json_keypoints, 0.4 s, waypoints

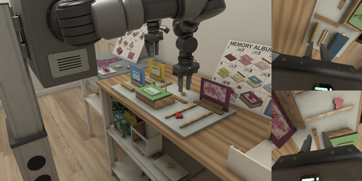R 554 -153 95, -1 0 -100, -100 4 1, 36. L 628 169 186, 2 -4 -100, -98 -19 -1, 24. Base. Camera -115 -812 512, 47 78 -41, 84 -54 -5
{"right": {"points": [554.5, -153.0, 215.5, 581.5, -154.4, 95.3, 525.6, -152.2, 95.7]}, "left": {"points": [626.0, 173.3, 305.7, 606.4, 164.9, 185.5, 649.6, 173.0, 186.0]}, "base": [0.0, 0.0, 0.000]}

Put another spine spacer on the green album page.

{"right": {"points": [568.7, -135.3, 187.3, 596.9, -136.6, 67.4, 541.0, -133.8, 67.3]}, "left": {"points": [640.5, 161.3, 279.0, 622.5, 179.2, 159.7, 666.4, 179.2, 161.1]}, "base": [0.0, 0.0, 0.001]}
